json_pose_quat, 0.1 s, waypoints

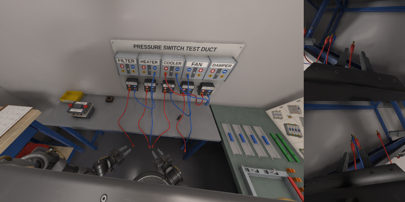R 339 -2 725, 72 53 -45, -49 84 21, 36. L 343 218 705, 71 -52 -48, 49 85 -20, 36. Base. Head 6 49. Camera 128 8 1533, 66 7 -75, 10 -100 0
{"right": {"position": [0.339, -0.002, 0.725], "rotation": [0.477, -0.167, 0.834, 0.224], "gripper": 0.036}, "left": {"position": [0.343, 0.218, 0.705], "rotation": [0.464, 0.176, 0.842, -0.213], "gripper": 0.036}, "base": [0.000, 0.000, 0.000], "head": [0.099, 0.850]}

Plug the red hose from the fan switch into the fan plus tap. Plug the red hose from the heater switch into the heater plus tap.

{"right": {"position": [0.352, 0.006, 0.717], "gripper": 0.021}, "left": {"position": [0.346, 0.213, 0.707]}, "head": [0.090, 0.845]}
